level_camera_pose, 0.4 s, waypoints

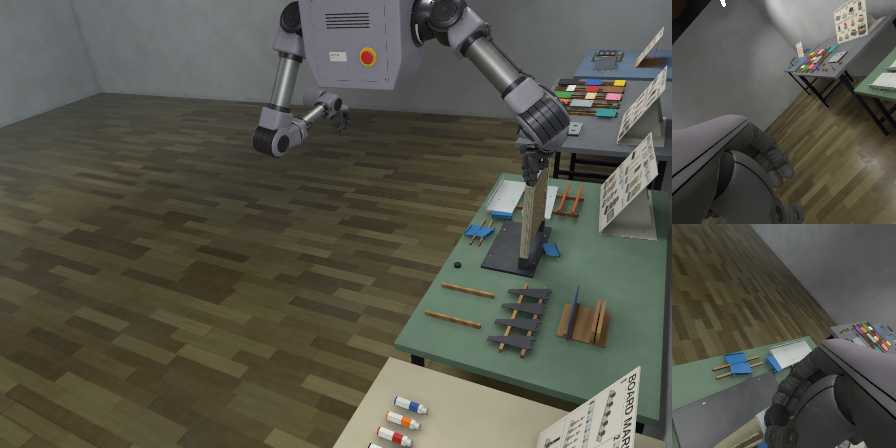R 545 755 1520, 0 100 0, -2 0 100, 18, tips 15 29 124, 22 62 126, 5 61 125, -11 40 60, -27 37 55. L -43 660 1913, 4 96 27, -58 24 -78, 25, tips 15 -27 124, 22 -67 125, 5 -66 125, -11 -40 66, -27 -38 59. Base. Camera 1095, -5 49 87, 99 10 0
R636689630500600500498500600018t500500500i500500500m500500500r500500500l500500500 L489665728504596527442524422025t500500500i500500500m500500500r500500500l500500500 B500500500

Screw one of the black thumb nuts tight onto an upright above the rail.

R636689630500600500531500595002t503523492i499488496m500490495r500501497l500501497 Li500499500
